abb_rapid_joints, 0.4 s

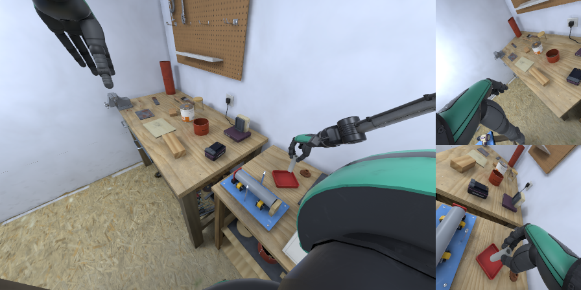R joints 11 132 -61 118 38 4 79, 297 -545 210, 1 -1 -100, 98 -17 1, 10, tips 15 34 124, 25 58 125, 6 60 125, -10 43 56, -22 41 51. L joints 101 12 -57 82 58 -110 57, 497 -7 544, 0 0 -100, -100 0 0, 96, tips 15 12 123, 21 -106 124, 4 -106 125, -13 -107 122, -28 -104 102. Torso joints 403. Base. Head -30 38. Camera 79 -43 624, 68 -39 -62, -50 -87 0
T_ROB_R: MoveAbsJ [11.2,132.3,-61.4,118.0,37.7,3.8,79.1], vmax, fine, tool0;
T_ROB_R: g_MoveTo 10.4;
T_ROB_R: Set_thumb [15.2,33.6,124.2];
T_ROB_R: Set_index [25.0,57.8,125.5];
T_ROB_R: Set_middle [5.8,60.3,124.6];
T_ROB_R: Set_ring [-9.7,43.4,55.5];
T_ROB_R: Set_little [-21.9,41.4,50.8];
T_ROB_L: MoveAbsJ [100.7,11.7,-57.2,81.8,58.2,-109.9,56.6], vmax, fine, tool0;
T_ROB_L: g_MoveTo 96.0;
T_ROB_L: Set_thumb [15.1,12.0,123.1];
T_ROB_L: Set_index [21.1,-105.7,124.2];
T_ROB_L: Set_middle [4.0,-106.2,125.3];
T_ROB_L: Set_ring [-12.5,-106.9,121.6];
T_ROB_L: Set_little [-28.1,-104.4,102.2];
Set_torso [403.3];
Set_base [0.0,0.0,0.0];
Set_head [-30.0,38.1];

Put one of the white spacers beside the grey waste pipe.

T_ROB_R: MoveAbsJ [4.0,137.0,-48.1,124.3,35.8,7.2,78.6], vmax, fine, tool0;
T_ROB_R: g_MoveTo 0.0;
T_ROB_R: Set_thumb [18.0,50.3,118.3];
T_ROB_R: Set_index [21.6,46.5,121.6];
T_ROB_R: Set_middle [5.6,54.4,121.9];
T_ROB_R: Set_ring [-9.8,43.0,55.6];
T_ROB_R: Set_little [-21.5,41.1,51.4];
